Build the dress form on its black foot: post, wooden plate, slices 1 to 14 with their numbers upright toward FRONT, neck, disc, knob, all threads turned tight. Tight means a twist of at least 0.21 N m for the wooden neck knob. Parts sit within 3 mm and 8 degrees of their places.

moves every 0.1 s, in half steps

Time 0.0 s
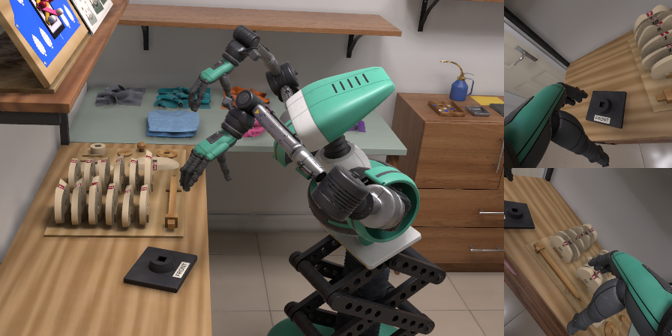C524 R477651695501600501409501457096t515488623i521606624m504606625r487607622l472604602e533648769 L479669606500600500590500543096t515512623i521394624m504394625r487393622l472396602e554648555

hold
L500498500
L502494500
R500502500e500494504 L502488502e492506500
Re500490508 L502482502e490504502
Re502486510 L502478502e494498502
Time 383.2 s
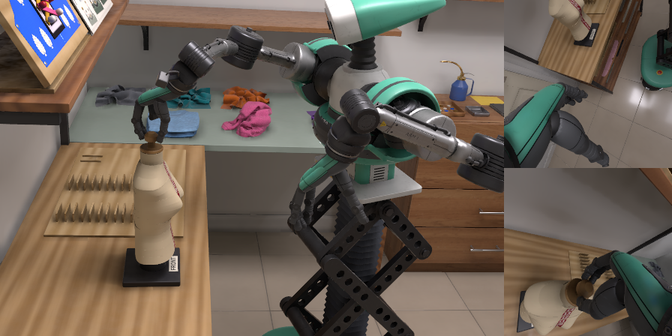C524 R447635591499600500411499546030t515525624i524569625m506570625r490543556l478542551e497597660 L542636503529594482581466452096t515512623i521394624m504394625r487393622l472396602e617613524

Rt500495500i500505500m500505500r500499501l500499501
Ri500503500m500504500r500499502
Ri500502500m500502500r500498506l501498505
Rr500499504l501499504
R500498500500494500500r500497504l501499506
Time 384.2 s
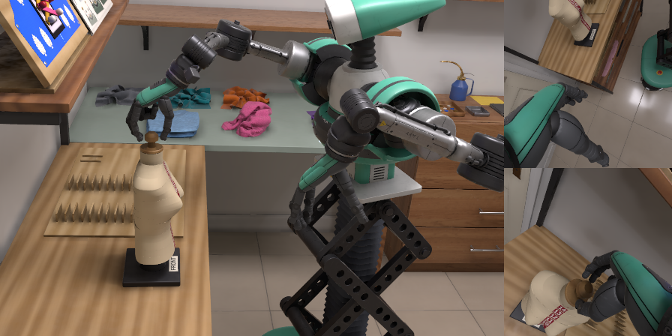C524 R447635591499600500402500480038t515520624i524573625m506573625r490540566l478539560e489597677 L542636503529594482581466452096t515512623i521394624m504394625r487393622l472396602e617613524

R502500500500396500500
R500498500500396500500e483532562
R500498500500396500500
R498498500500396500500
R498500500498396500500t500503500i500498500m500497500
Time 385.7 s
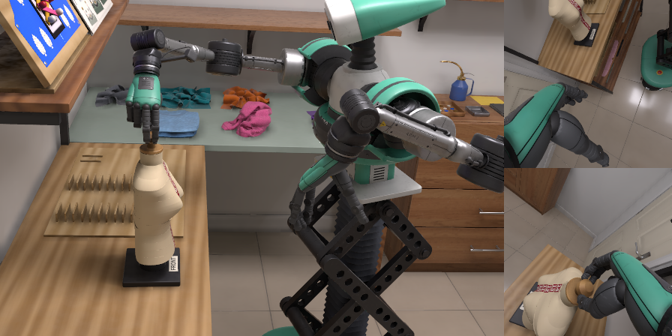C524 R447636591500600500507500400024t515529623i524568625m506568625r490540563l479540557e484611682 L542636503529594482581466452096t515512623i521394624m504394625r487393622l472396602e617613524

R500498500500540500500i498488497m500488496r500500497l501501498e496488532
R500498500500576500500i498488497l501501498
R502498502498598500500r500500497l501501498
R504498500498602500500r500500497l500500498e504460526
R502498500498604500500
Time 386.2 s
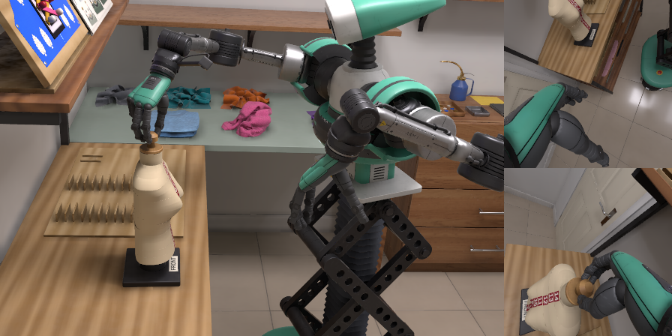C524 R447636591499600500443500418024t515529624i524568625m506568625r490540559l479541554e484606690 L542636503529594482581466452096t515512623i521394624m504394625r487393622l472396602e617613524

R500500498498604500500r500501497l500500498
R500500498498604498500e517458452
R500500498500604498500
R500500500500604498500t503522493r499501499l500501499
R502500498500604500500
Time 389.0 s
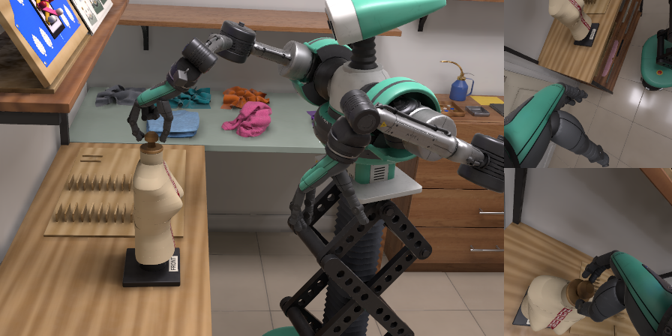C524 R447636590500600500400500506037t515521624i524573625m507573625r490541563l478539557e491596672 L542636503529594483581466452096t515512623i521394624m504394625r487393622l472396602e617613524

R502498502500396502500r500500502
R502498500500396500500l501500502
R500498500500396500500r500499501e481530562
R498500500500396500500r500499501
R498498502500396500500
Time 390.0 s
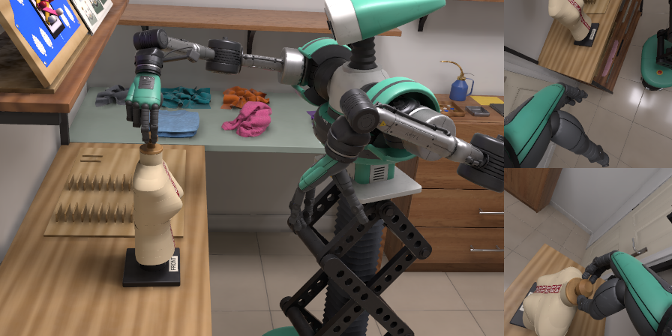C524 R447635591500600500505500400028t516527623i523570625m506570624r490540565l479539559e484611683 L542636503529594482581466452096t515512623i521394624m504394625r487393622l472396602e617613524

Rt500506499r500500497l501500497
R500500502t501511497i499495499m500495498l501500497
Rt502523492i499489497m499488496r500500497l501500497
Rt504536483i498481494m499482493r500500497l500500498
Rt504536483m499482493l500500498
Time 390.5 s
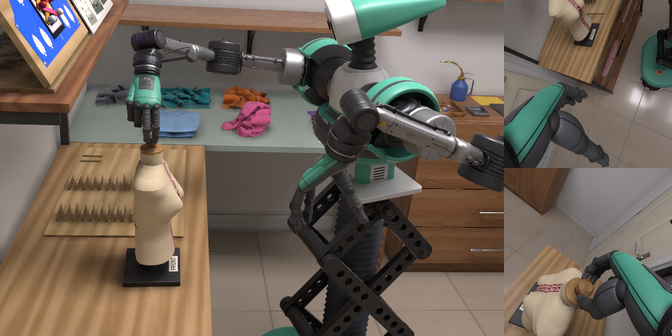C524 R447636591500600499508499400024t516529623i524568624m506568624r490540561l479539555e484611682 L542636503529594482581466452096t515512623i521394624m504394625r487393622l472396602e617613524

Rt504537482i497479493m500480492r500500497l500501498
Rr500501497l500501498
R500498502500502500500l500501498
R500498500500514500500t504536484i497480494l500501498
R500500500500528500500t504534485i498482494m498482493r499501499e496490522
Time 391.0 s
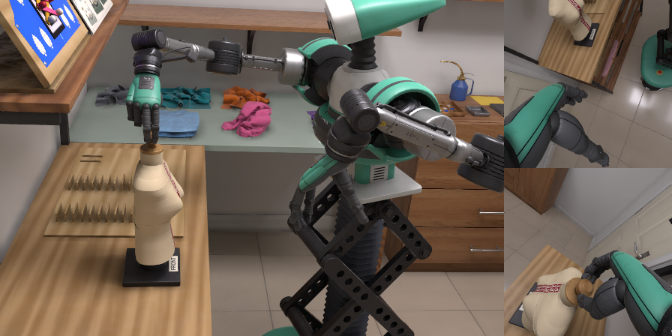C524 R447635591499600499504499400023t515529623i524568625m507568624r490541558l479540552e484611683 L542636503529594482581466452096t515512623i521394624m504394625r487393622l472396602e617613524

R500500500500536500500t504532486i498483495l500501499
R500500502500538500500t504531487i498484495m499484494r500501499l500501499
R502500500500538500500t503529488r500501499
R500500500500538500500t503528489i497485496m500486495
R500500500500538500500t503527490i497486496m500486495r500501499
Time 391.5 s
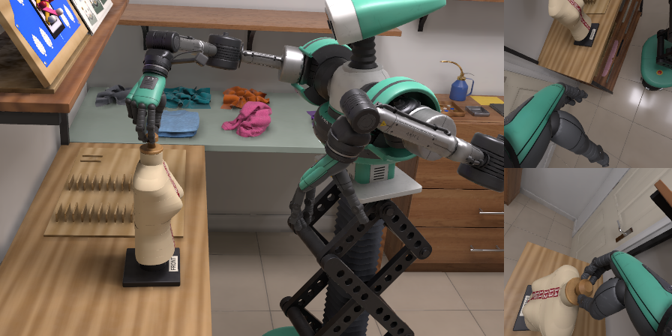C524 R447636591499600500473500404023t515529623i524567625m506568624r490542556l478542551e484608689 L542636503529594482581466452096t515512623i521394624m504394625r487393622l472396602e617613524

R500500500500536500500
R500500500500524500500t504526490i498487496m500487495
hold
Rt505525491
Rt505526490
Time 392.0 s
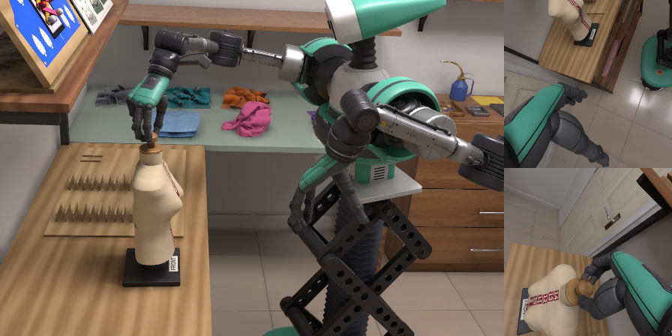C524 R447636591499600500457499410024t514529623i524567625m506568624r490543556l478542551e484607690 L542636503529594482581466452096t515512623i521394624m504394625r487393622l472396602e617613524

hold
Rt505527490i498486496m500486495
hold
R500500502
hold
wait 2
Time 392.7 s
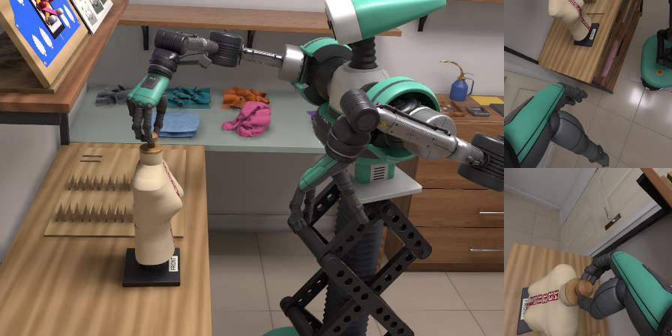C524 R447636591499600500457499410024t515529623i524567625m506568624r490543556l478542551e484607690 L542636503529594482581466452096t515512623i521394624m504394625r487393622l472396602e617613524

R500500500500516500500e502486502
R500500500500530500500
R502500500500538500500
R502500500500536500500
R500500498500524500500
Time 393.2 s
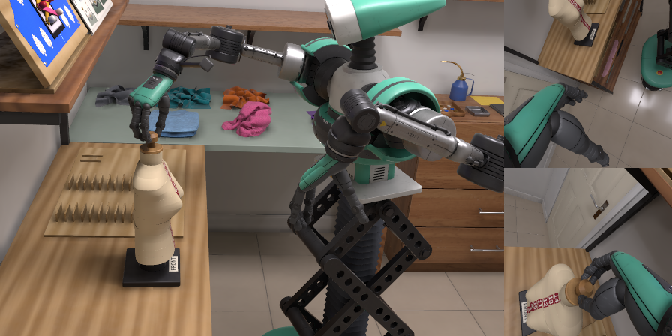C524 R447635591499600500438499421024t515529623i524567625m506568624r490543556l478542551e484603691 L542636503529594482581466452096t515512623i521394624m504394625r487393622l472396602e617613524

hold
hold
R500500502
hold
hold
hold
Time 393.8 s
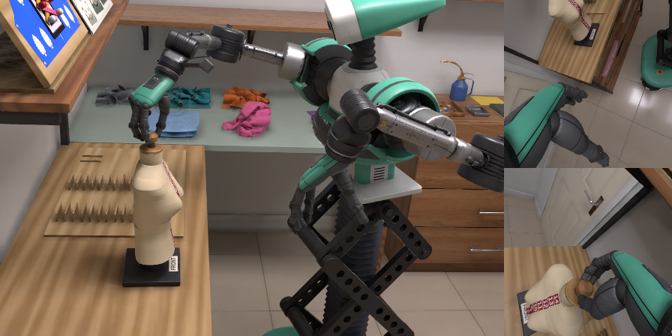C524 R447635591499600500435499424024t514529623i524567625m506568625r490543556l478542551e484603690 L542636503529594482581466452096t515512623i521394624m504394625r487393622l472396602e617613524

R500500500500516500500
R500500500500530500500t506526490i498487496m500487495
R502500500500538500500
R500500500500536500500
R500500498500524500500
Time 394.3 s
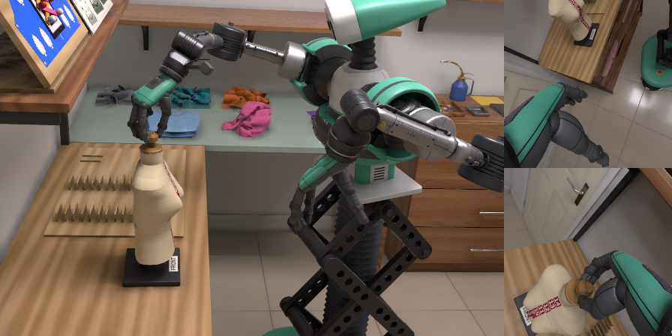C524 R447635591499600500420499440024t514529623i524567625m507568624r490543556l478542551e485601688 L542636503529594482581466452096t515512623i521394624m504394625r487393622l472396602e617613524

Re504490494
Rt508527490i497487496
hold
hold
R500500500500516500500
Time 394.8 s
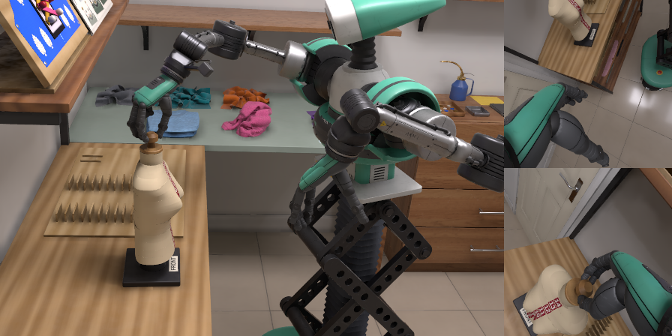C524 R447635591499600500418499443024t514529623i524567625m507568624r490543556l478542551e486599688 L542636503529594482581466452096t515512623i521394624m504394625r487393622l472396602e617613524

R500500500498530500500
R500500500500538500500
R500500500500536500500
R500500500500526500500
hold
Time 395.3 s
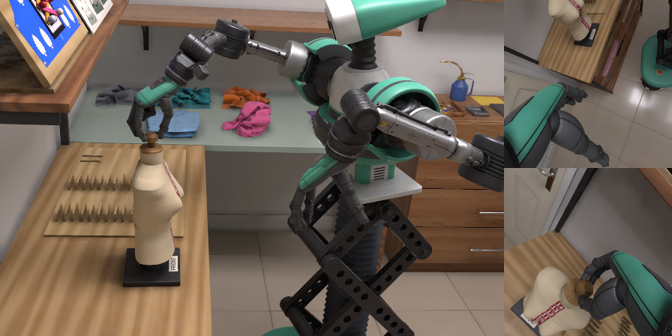C524 R447635591499600500406499466024t513529623i524567625m507568625r490543556l478542551e487598683 L542636503529594482581466452096t515512623i521394624m504394625r487393622l472396602e617613524

hold
Rt510527490m499486495
hold
R500500500500508500500
R500500500500522500500
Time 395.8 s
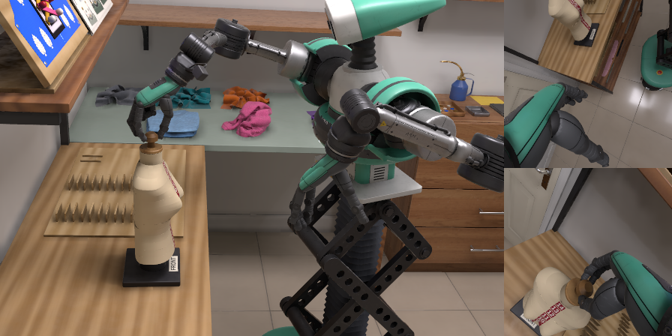C524 R447635591499600500405499469024t513529623i524567625m506568625r490543556l478542551e487597683 L542636503529594482581466452096t515512623i521394624m504394625r487393622l472396602e617613524

R500500500500534498500
R500500500500540498500t511527490e514486464
R500500500500532500500
R500500500500518500500
hold
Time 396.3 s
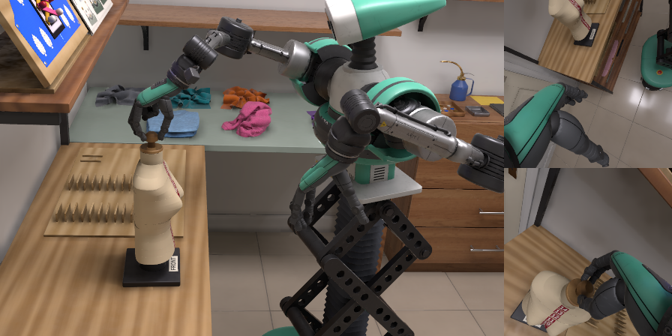C524 R447635591499600500400499492023t515528623i524566625m506568625r490543556l478542551e489595677 L542636503529594482581466452096t515512623i521394624m504394625r487393622l472396602e617613524

hold
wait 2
Rt508521493i498492497m499489496
Rt503507498i499497499m500496499
Rt500499500i500501500m500501500
Rt500499500i500501500
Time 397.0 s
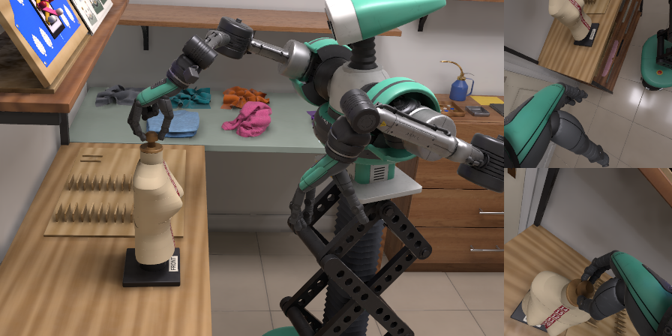C524 R447635591500600500400500492027t515526624i524566624m506570625r490543556l478542551e489595677 L542636503529594482581466452096t515512623i521394624m504394625r487393622l472396602e617613524

Rt500499500i500502500m500502500
Rt500499500i500503500m500502500
Rt500494500i500505500m500505500r500499501l500499501
Rt500493500i500506500m500504500r500499502
Rt500496500i500503500m500501500r500498506l501498505
Ri500501501r500499505l501499504
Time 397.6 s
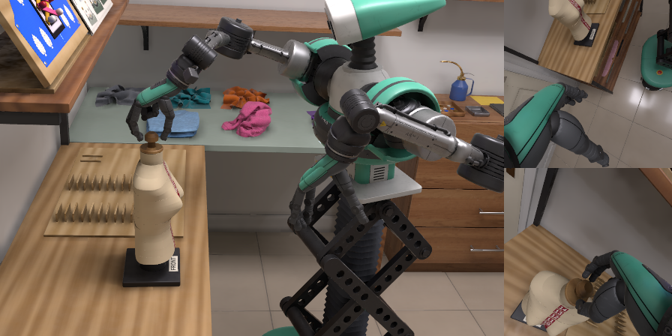C524 R447635591500600500400500492039t515520624i524573625m506575625r490541558l478540553e489595677 L542636503529594482581466452096t515512623i521394624m504394625r487393622l472396602e617613524

R500500500500494500500t500500501l501498504
R500500500500456500500r500500502l501498503
R500500500500416500500r500500502
R498498504500392502500r500500502l500500502e475530572
R498498504500386502500r500500502
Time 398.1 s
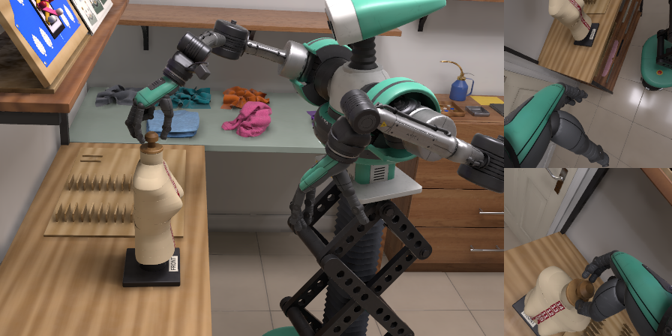C524 R447636591500600500414500449038t515520625i524573625m506573625r490541563l479538558e486599686 L542636503529594483581466452096t515512623i521394624m504394625r487393622l472396602e617613524

R500498502500384502500r500500502
R500498500500384500500t500503500i500497500m500498501r500500502l500501501
R498500500500384500500t501505499i500498500m500499500
R498500500500392500500t501513498i499494499m500495499r500500499l500501499
R500500500498428500500t500502500i500498500m500498500r500500501l500500501e505514458
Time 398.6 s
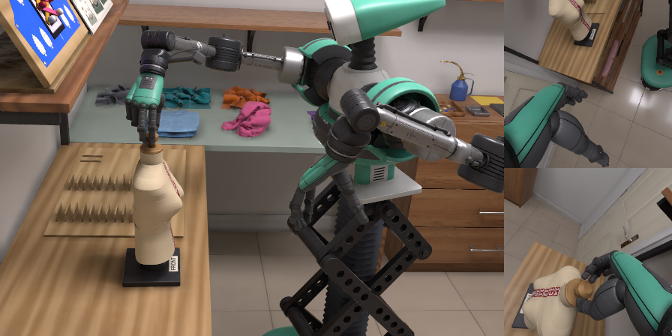C524 R447636591500600500494500400030t515525624i524570625m506571625r490541565l479539559e484610685 L542636503529594482581466452096t515512623i521394624m504394625r487393622l472396602e617614524

Rt500498500i500501500
Rt499495500i500501500
R502502502500500500500t500498500i500497500m500497500
Ri500495500m500495500
R498500500t500499500m500495500
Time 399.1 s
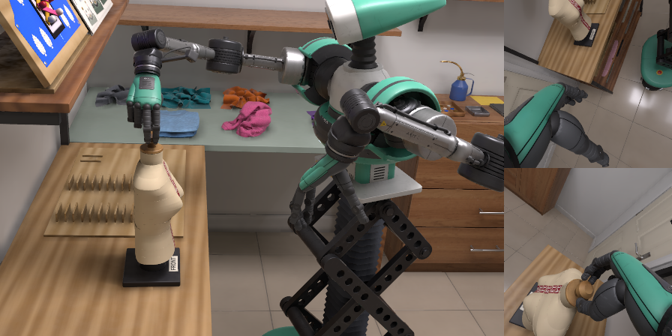C524 R447636591500600499508499400030t515523624i524567625m506568625r490541566l478539560e484610683 L542636503529594482581466452096t515512623i521394624m504394625r487393622l472396602e617613524

Rt500507499i500497499m500497499r500500499l501500499
Rt502525493i499490497m500490496r500500497l501500498
Rt503533489i498486495m499487494l501500497
Rm499486493r500500497
Ri497484495m499484493r500500497l501500497
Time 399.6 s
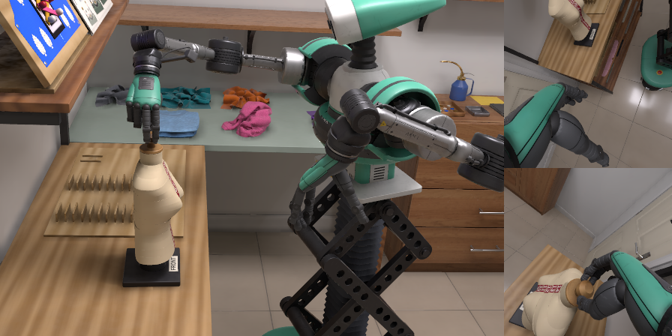C524 R447636591500600499508499400024t515527624i524565625m506566625r490541564l479539557e484610683 L542636503529594482581466452096t515512623i521394624m504394625r487393622l472396602e617613524

Ri498485496
Rt503530489i498484495r500500497l500500498
Rt504531488m500483493r499500497l500500498
Rt503528490i497486495m500485494l500500498
Rt503526492i498487496m500486495r500501497l500501498
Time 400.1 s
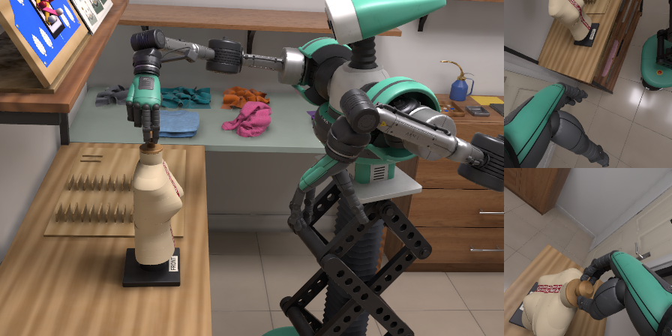C524 R447636591500600499508499400024t515527624i524564625m506566625r490540559l479539554e484610683 L542636503529594482581466452096t515512623i521394624m504394625r487393622l472396602e617613524

Rt502523492i498489496m499487495l500501498
Rt502521494i498490497m500489496r500501498
R500498500500502500500t502518495i498491497m500490496r499501498l500501499
R500498500500512500500t502517495i498491497
R500498500500526500500m500491496r500501499l500501499
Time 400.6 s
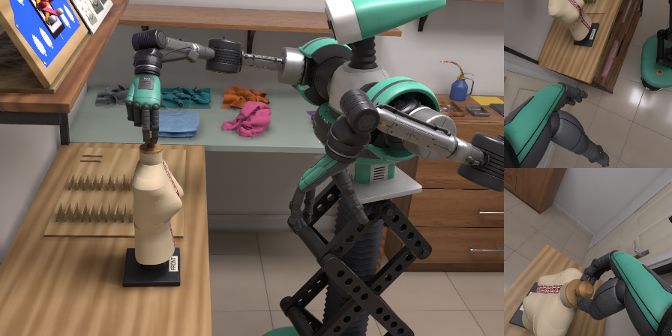C524 R447636591500600500503500400024t514526624i524564625m506566625r490542556l478541551e484610683 L542636503529594482581466452096t515512623i521394624m504394625r487393622l472396602e617613524

R500498502500532500500t503520494m499490496r500501499l500501499
R502498502500534500500t504524493i498489497m499488495
R500498500500534500500t506527491i498488496m499486494
R500498500500532500500t507527491m499485494r500501500
R500498500500522500500t509527491e502486516
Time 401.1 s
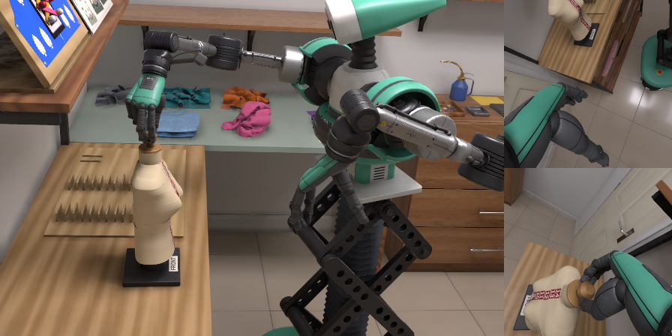C524 R447636591500600500475500403023t509526623i524562624m506567625r490543556l478542550e484609688 L542636503529594482581466452096t515512623i521394624m504394625r487393622l472396602e617613524

Rt511526492i498490497
hold
Rt512524493i498492498m500486495
Rt512522493m500487495
Rt512521494i499493497m500488495
Rt510519495i499494498
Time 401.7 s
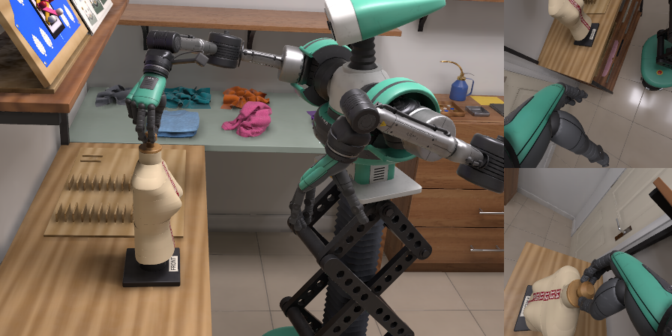C524 R447636591500600500474500404023t515527624i523562625m506567626r490543556l478542550e484607689 L542636503529594482581466452096t515512623i521394624m504394625r487393622l472396602e617613524

R498498500t506517495
Rt500516495
R500496502t497513496i499496499m500489496
Rt497517495i499494498m500487495
Rt496511497i499497499m500490496
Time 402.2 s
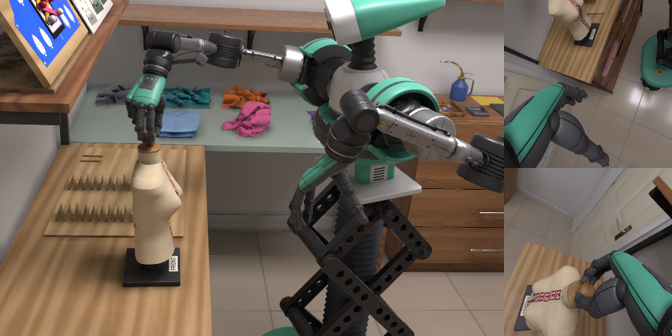C524 R447636591500600500473500404020t520529624i523561624m506566625r490543556l478542550e484607689 L542636503529594482581466452096t515512623i521394624m504394625r487393622l472396602e617613524

hold
R500492500t496511497i500498499
R500484500
R502476500
R502472500t497515496m500489496
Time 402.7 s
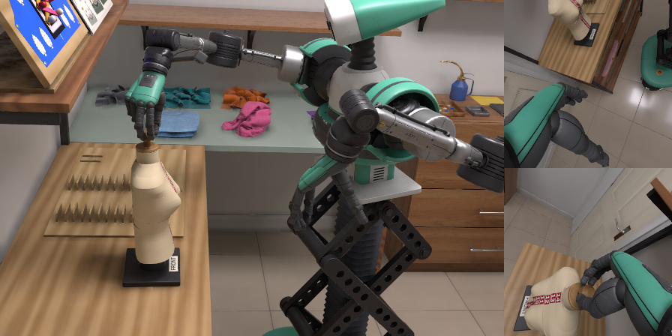C524 R446633591500600500473500404012t517534623i523559623m506561623r490543556l478542550e484606689 L542636503530594482581466452096t515512623i521394624m504394625r487393622l472396602e617613524

R502478502t499505499m500497500
R500482500i500499501
R500486500t499489504i501505502m501507504r500497510l501497509
hold
hold
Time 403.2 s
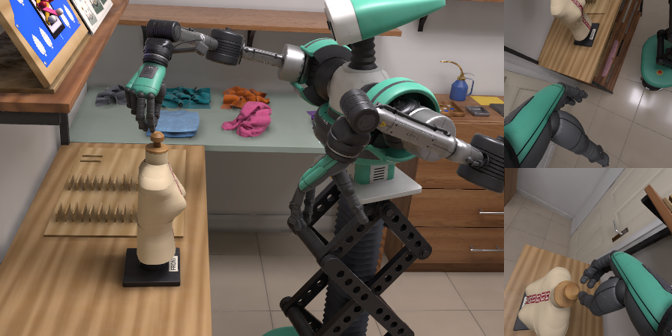C524 R447629591500600500473500404015t515532624i524563625m506562625r490540563l479539557e484605688 L542636503529594482581466452096t515512623i521394624m504394625r487393622l472396602e617613524

Rr500500502
Rr500500501
hold
hold
hold
